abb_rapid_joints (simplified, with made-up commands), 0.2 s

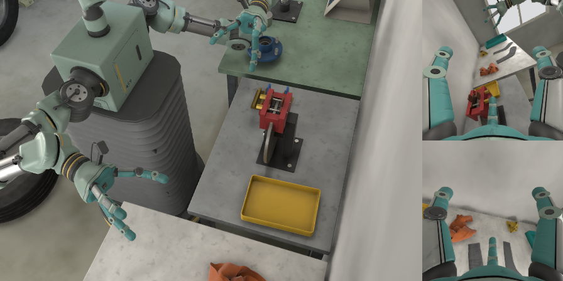R joints 63 108 -32 130 -138 58 -47, 432 -510 442, 97 -20 -15, -21 -98 -3, 142, tips 0 -82 147, 71 41 147, -71 41 147. L joints 56 24 -7 110 -100 96 -132, 450 65 377, 0 -100 -8, -100 -1 9, 142, tips 0 82 147, 71 -41 147, -71 -41 147. Torso joints 286. Base. Camera 765 -790 1217, -27 51 -82, 93 37 -7
T_ROB_R: MoveAbsJ [63.1,108.2,-32.0,129.7,-137.9,58.1,-47.0], v10, fine, tool0;
T_ROB_R: g_MoveTo 142.1;
T_ROB_R: Set_thumb [0.0,-81.8,146.7];
T_ROB_R: Set_index [70.7,40.8,146.7];
T_ROB_R: Set_middle [-70.7,40.8,146.7];
T_ROB_L: MoveAbsJ [56.0,23.6,-7.3,110.1,-100.2,96.0,-132.0], v10, fine, tool0;
T_ROB_L: g_MoveTo 142.1;
T_ROB_L: Set_thumb [0.0,82.0,146.6];
T_ROB_L: Set_index [71.1,-41.0,146.5];
T_ROB_L: Set_middle [-71.1,-41.0,146.5];
Set_torso [286.3];
Set_base [0.0,0.0,0.0];

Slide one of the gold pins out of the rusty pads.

T_ROB_R: MoveAbsJ [62.7,107.9,-30.5,129.1,-136.9,58.9,-48.3], v100, fine, tool0;
T_ROB_L: MoveAbsJ [56.9,23.4,-7.3,109.7,-100.4,96.2,-131.5], v80, fine, tool0;
Set_torso [265.1];
Set_base [0.0,-0.1,0.0];
